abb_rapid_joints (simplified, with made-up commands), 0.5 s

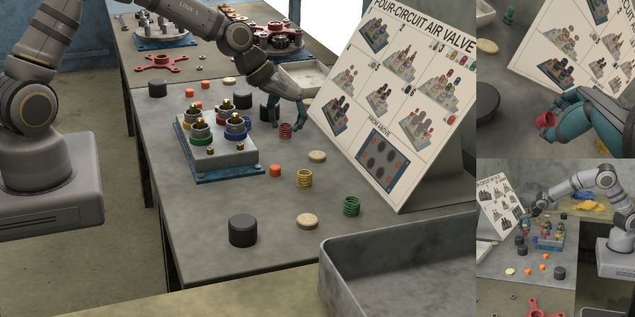R joints -33 32 -34 98 -10 25 45, 581 -2 32, 0 0 -100, 87 -50 0, 32, tips 13 16 105, 20 61 106, 5 60 106. Torso joints 509. Base. Camera 201 -1030 562, 22 84 -49, 96 -27 -2
MoveAbsJ [-32.8,31.5,-34.3,97.7,-10.1,25.1,45.3], v10, fine, tool0;
g_MoveTo 31.9;
Set_thumb [13.2,16.3,104.6];
Set_index [19.9,61.5,105.7];
Set_middle [5.5,60.2,105.6];
Set_torso [508.9];
Set_base [0.0,0.0,0.0];

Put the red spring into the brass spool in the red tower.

MoveAbsJ [-32.8,31.9,-34.3,97.8,-10.1,24.7,45.5], v10, fine, tool0;
g_MoveTo 8.9;
Set_thumb [12.8,20.3,104.1];
Set_index [20.0,51.4,105.7];
Set_middle [5.5,54.0,105.4];
Set_base [0.1,0.1,0.0];
